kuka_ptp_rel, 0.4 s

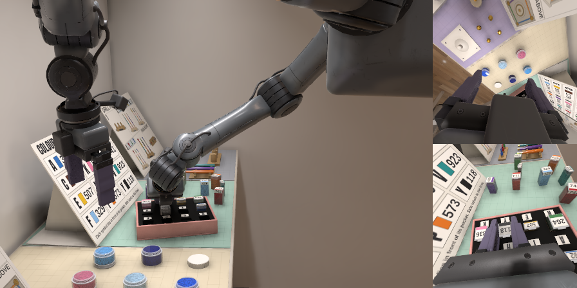R joints 41 28 -74 69 -19 -87 -45, 573 -318 63, 39 -70 -60, -88 -48 0, 27. L joints 105 40 -118 107 -58 7 -141, 483 166 265, 5 -19 -98, 88 -46 14, 94. Torso joints 627. Base. Camera 18 846 533, 31 -92 -24, -95 -32 -1

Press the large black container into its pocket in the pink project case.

R: PTP_REL {A1 -0.14, A2 -0.14, A3 0.57, A4 -0.16, A5 -0.30, A6 -0.05, A7 -0.33}
R: GRIP(41.6)
